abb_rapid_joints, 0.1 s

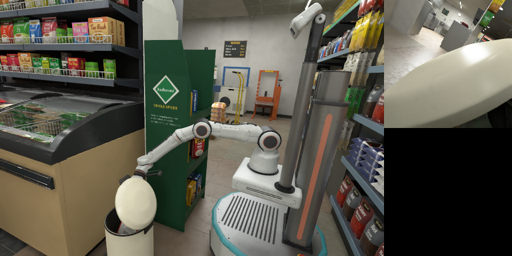R joints -21 79 52 -90 -76 83, 628 447 363, -15 33 -93, -12 93 35, 30, tips 21 40 176, 34 91 177, 8 93 177, -14 61 79, -31 59 72. Torso joints 184. Camera -14 1073 1093, 43 -86 -28, -89 -46 5
MoveAbsJ [-20.6,79.2,52.4,-90.1,-75.9,83.5], vmax, fine, tool0;
g_MoveTo 30.4;
Set_thumb [21.2,40.2,175.7];
Set_index [33.8,91.4,177.3];
Set_middle [8.4,92.5,177.0];
Set_ring [-14.2,61.4,79.3];
Set_little [-31.1,59.2,72.4];
Set_torso [184.2];

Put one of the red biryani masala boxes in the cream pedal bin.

MoveAbsJ [-20.8,80.6,52.2,-90.3,-74.8,78.6], vmax, fine, tool0;
g_MoveTo 15.5;
Set_thumb [24.6,66.2,167.7];
Set_index [31.8,77.5,173.3];
Set_middle [7.6,82.0,173.2];
Set_ring [-14.4,61.9,78.9];
Set_little [-30.5,59.2,72.5];
